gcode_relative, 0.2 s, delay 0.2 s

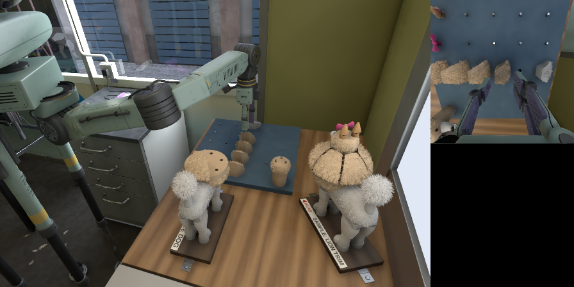R 805 108 113, 0 0 -100, 38 93 0, 45. Base. Camera 664 -747 631, 2 82 -57, 100 -7 -7

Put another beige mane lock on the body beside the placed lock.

G91 G1 X0.0 Y0.2 Z-14.6
